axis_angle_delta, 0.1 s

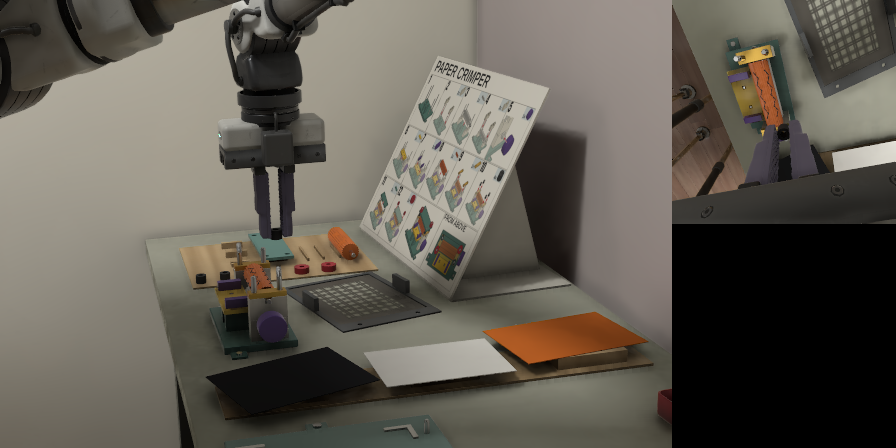R 494 250 854, 0 0 -100, 99 11 0, 13. Base. Camera 429 -958 1191, 10 96 -27, 99 -12 -3

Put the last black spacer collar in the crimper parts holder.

position: 0.2 6.0 0.0; rotation: 0.98 0.18 -0.07 0.1; gripper: 1.0
base: 0.0 0.0 0.0
